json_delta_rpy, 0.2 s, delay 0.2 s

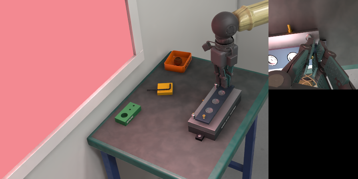R 733 -94 887, 0 0 -100, -22 -97 0, 8. Camera 120 808 1746, 61 -48 -62, -69 -71 -13

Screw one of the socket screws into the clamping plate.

{"arm": {"position": {"x": -4.3, "y": -3.1, "z": -0.1}, "rotation": {"roll": -0.4, "pitch": -0.2, "yaw": -22.9}, "grip": 0.00}}
